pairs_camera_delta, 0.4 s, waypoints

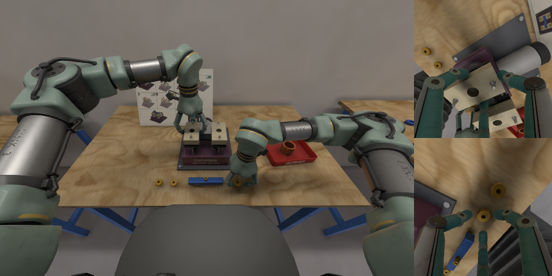R 119 158 531, 0 70 71, 0 71 -70, 46, tips 0 -31 147, 27 16 147, -26 15 146. L -58 -40 557, 0 70 71, -1 -71 70, 61, tips 0 38 146, 35 -17 147, -35 -18 147. Base. Head 0 45. Camera 530, 0 -70 -71

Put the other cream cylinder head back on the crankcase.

R: position x=+0 y=+0 z=+0 grip=+1 thumb thumb_x=+0 thumb_y=+0 thumb_z=+0 index index_x=-1 index_y=-1 index_z=-1 middle middle_x=+0 middle_y=+0 middle_z=+0 | L: position x=+0 y=-23 z=-23 grip=+14 thumb thumb_x=+0 thumb_y=+7 thumb_z=+0 index index_x=+6 index_y=-5 index_z=+0 middle middle_x=-6 middle_y=-6 middle_z=+0 | base forward=+0 left=+0 turn_left=+0.0 | head pan=+0.1 tilt=-0.1
